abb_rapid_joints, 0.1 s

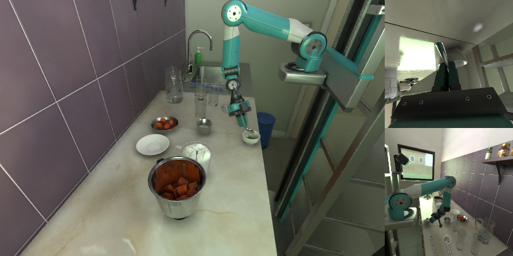R joints -11 65 128 -33 8 58, 444 84 71, -41 47 -79, -76 -65 0, 5. Torso joints 901. Camera 471 876 568, 23 -79 -57, -96 -27 -1
MoveAbsJ [-10.6,64.6,127.8,-32.6,7.9,58.4], vmax, fine, tool0;
g_MoveTo 5.3;
Set_torso [900.6];

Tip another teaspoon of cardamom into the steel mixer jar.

g_MoveTo 0.0;
